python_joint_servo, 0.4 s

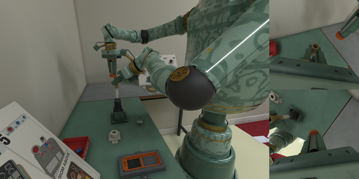R joints 78 37 -75 90 116 -117 -142, 506 -204 231, -1 0 -100, 78 -62 0, 22. L joints 52 14 -79 108 27 -84 -94, 477 -71 201, 73 -38 -57, -46 -89 -1, 17. Torso joints 408. Base. Camera 400 539 374, -2 -94 -33, -100 3 -2
right.servo_j([1.358, 0.648, -1.307, 1.572, 2.033, -2.044, -2.470])
right.gripper.move(0.022)
left.servo_j([0.912, 0.253, -1.376, 1.882, 0.478, -1.472, -1.639])
left.gripper.move(0.017)
torso.move(0.408)
base.move(0.000, 0.000, 0.000)

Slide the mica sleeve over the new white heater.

right.gripper.move(0.015)
left.servo_j([0.880, 0.258, -1.420, 1.820, 0.386, -1.380, -1.630])
left.gripper.move(0.013)
